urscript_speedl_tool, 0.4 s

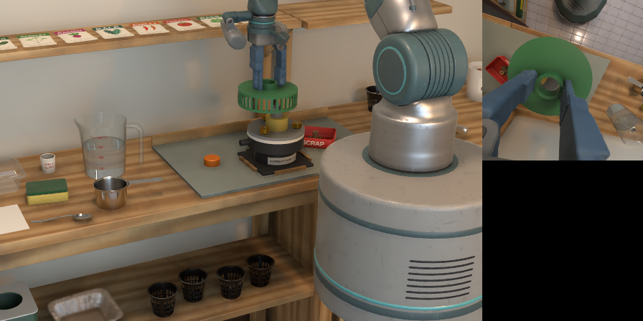R 56 627 1873, 0 100 0, -90 0 -44, 45. Base. Camera 867, 1 41 91, 100 -2 0

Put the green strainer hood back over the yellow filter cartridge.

speedl(in_tool([-0.068, -0.096, -0.003, 0.00, 0.00, 0.00]), a=5)
rq_move(155)
set_base([0.000, 0.000, 0.000])
